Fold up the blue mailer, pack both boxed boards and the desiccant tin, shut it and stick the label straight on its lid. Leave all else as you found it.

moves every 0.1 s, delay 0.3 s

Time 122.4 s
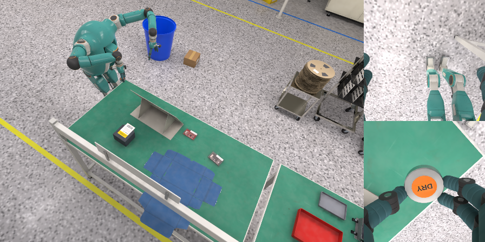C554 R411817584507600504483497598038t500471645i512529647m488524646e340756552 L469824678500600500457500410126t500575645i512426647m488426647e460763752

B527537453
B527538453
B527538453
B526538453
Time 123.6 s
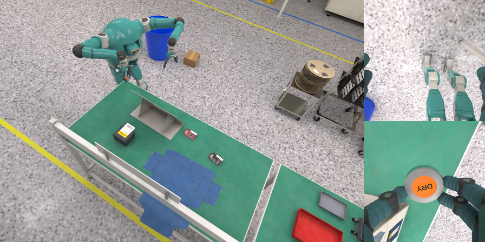C554 R420817586508600501524497597038t500471645i512529647m488524646e342756585 L511825648500600500424500435126t500575645i512426647m488426647e531763719

B517526470
B516523473
B514520475
B512517478
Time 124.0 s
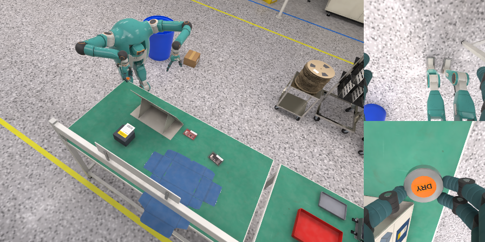C554 R422817585508600500535497594038t500470646i512529646m488523646e344756593 L519825637500600500417500444126t500575645i512426647m488426647e547763707

B509514482
B507512486
B506509489
B504506493
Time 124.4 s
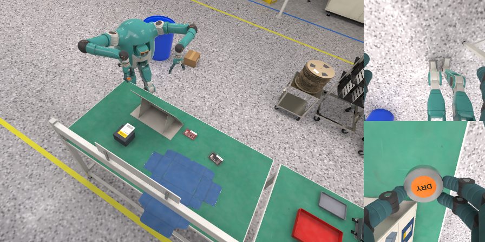C554 R423817585507600499541497591038t500470646i512529646m488523646e346756598 L524825630500600500414500450126t500575645i512426647m488426647e556763697

B502503497
hold
hold
hold
